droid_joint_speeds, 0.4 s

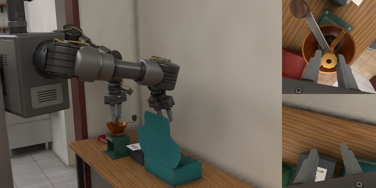R joints 75 19 -79 77 -72 -31 -53, 669 -133 198, 41 9 -91, 20 -98 0, 40. L joints 99 6 -123 84 -59 12 -95, 557 96 188, 0 0 -100, -99 -11 0, 27. Torso joints 894. Base. Camera -558 -1293 664, 67 72 -20, 73 -68 -4

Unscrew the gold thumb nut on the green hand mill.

[0.00, 0.00, 0.00, 0.01, 0.00, 0.00, 0.01, 0.63, -0.16, 0.08, 0.34, -0.07, -0.32, -0.16, 1.63, 1.00, 0.000, 0.000, 0.000, 0.000]
